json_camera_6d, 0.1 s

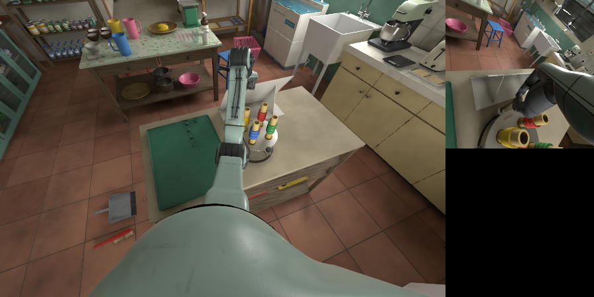R 99 -270 836, 0 59 81, 46 -72 53, 2, tips 19 40 148, 21 70 150, 8 53 76, -13 51 68. Base. Head -9 54. Camera 1584, 0 -59 -81
{"arm": {"position": [0.099, -0.270, 0.836], "rotation": [-0.888, -0.374, 0.269, 0.460, -0.716, 0.525], "gripper": 0.002, "thumb": [0.019, 0.040, 0.148], "index": [0.021, 0.070, 0.150], "middle": [0.008, 0.053, 0.076], "ring": [-0.013, 0.051, 0.068]}, "base": [0.000, 0.000, 0.000], "head": [-0.164, 0.942]}

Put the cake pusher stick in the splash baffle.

{"arm": {"position": [0.131, -0.258, 0.863], "rotation": [-0.856, -0.418, 0.304, 0.517, -0.691, 0.506], "gripper": 0.000, "thumb": [0.021, 0.055, 0.144], "index": [0.024, 0.055, 0.145], "middle": [0.008, 0.053, 0.076], "ring": [-0.013, 0.051, 0.068]}, "base": [0.000, 0.000, 0.000], "head": [-0.162, 0.942]}
